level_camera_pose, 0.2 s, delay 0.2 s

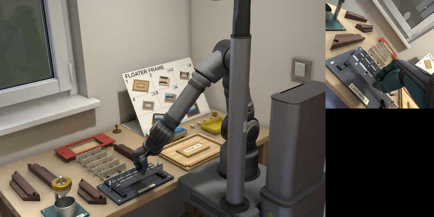R -96 679 1152, 1 100 8, -65 -5 76, 0, tips 13 32 104, 18 45 105, 3 45 105. Base. Camera 749, -1 36 93, 100 4 0
R476670538501600508435495576000t500500500i500500500m500500500 B500500500

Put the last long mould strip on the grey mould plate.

R476671537501600507435495576000t501505498i500497499m501497499
